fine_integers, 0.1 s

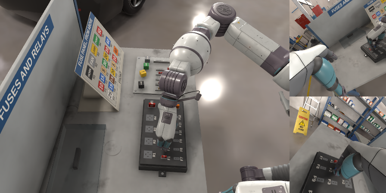R 666 -32 70, 3 9 -100, 26 96 10, 0, tips 21 49 153, 24 69 154, 9 56 79. L 501 248 288, 0 0 -100, -100 0 0, 119, tips 22 14 152, 30 -130 154, 6 -130 154. Camera 740 411 905, 1 -63 -77, -100 -4 1
66597,-3233,6967,4075,30945,1532,0,2130,4857,15300,2449,6922,15444,884,5578,7857,50110,24755,28800,-22217,22211,-5,11900,2151,1360,15192,2992,-12963,15359,582,-13015,15447

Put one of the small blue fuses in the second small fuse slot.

66536,-3223,6304,4079,30946,1538,0,2234,5767,15040,2532,6186,15206,884,5578,7844,50124,24748,28789,-22221,22204,-8,11900,2151,1360,15192,2992,-12963,15359,582,-13015,15447
